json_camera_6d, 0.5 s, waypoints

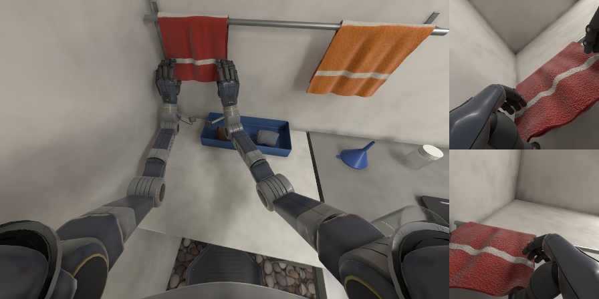R -24 -304 588, -29 -92 28, 10 -32 -94, 64, tips 15 10 125, 21 90 126, 4 88 126, -13 88 122, -28 94 107. L -198 -325 615, 16 -94 30, 6 31 95, 65, tips 15 -7 124, 21 -86 126, 4 -87 125, -13 -86 121, -27 -81 110. Base. Head 0 52. Camera 883, 0 -61 -79
{"right": {"position": [-0.024, -0.304, 0.588], "rotation": [-0.952, 0.242, -0.189, 0.105, -0.321, -0.941], "gripper": 0.064, "thumb": [0.015, 0.010, 0.125], "index": [0.021, 0.090, 0.126], "middle": [0.004, 0.088, 0.126], "ring": [-0.013, 0.088, 0.122], "little": [-0.028, 0.094, 0.107]}, "left": {"position": [-0.198, -0.325, 0.615], "rotation": [0.985, 0.138, -0.104, 0.056, 0.314, 0.948], "gripper": 0.065, "thumb": [0.015, -0.007, 0.124], "index": [0.021, -0.086, 0.126], "middle": [0.004, -0.087, 0.125], "ring": [-0.013, -0.086, 0.121], "little": [-0.027, -0.081, 0.110]}, "base": [0.000, 0.000, 0.000], "head": [0.001, 0.906]}

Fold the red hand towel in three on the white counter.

{"right": {"position": [-0.026, -0.298, 0.587], "rotation": [-0.952, 0.244, -0.187, 0.096, -0.344, -0.934], "gripper": 0.035, "thumb": [0.015, 0.023, 0.125], "index": [0.021, 0.074, 0.126], "middle": [0.004, 0.070, 0.126], "ring": [-0.013, 0.072, 0.122], "little": [-0.027, 0.072, 0.109]}, "left": {"position": [-0.199, -0.319, 0.614], "rotation": [0.985, 0.134, -0.109, 0.058, 0.340, 0.939], "gripper": 0.034, "thumb": [0.015, -0.020, 0.124], "index": [0.021, -0.069, 0.126], "middle": [0.004, -0.071, 0.125], "ring": [-0.013, -0.070, 0.122], "little": [-0.027, -0.072, 0.110]}, "base": [0.000, 0.000, 0.000], "head": [0.001, 0.906]}
